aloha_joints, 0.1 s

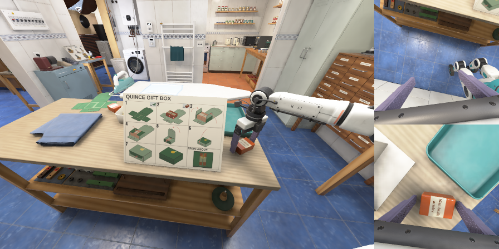R joints 89 61 -95 87 -90 84 -166, 494 -395 859, 0 0 -100, 20 -98 0, 118. L joints 30 116 -1 117 -55 105 -156, 268 416 1109, 0 0 -100, 0 -100 0, 128. Torso joints 329. Base. Camera 154 -22 1312, 77 -21 -61, -26 -97 0
[0.524, 2.023, -0.026, 2.046, -0.959, 1.827, -2.714, 1.00, 1.556, 1.073, -1.663, 1.515, -1.574, 1.465, -2.903, 0.92, 0.329, 0.000, 0.000, 0.000]

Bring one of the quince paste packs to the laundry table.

[0.523, 2.023, -0.025, 2.046, -0.959, 1.827, -2.714, 0.69, 1.556, 1.073, -1.663, 1.515, -1.574, 1.465, -2.904, 0.65, 0.329, 0.000, 0.000, 0.000]
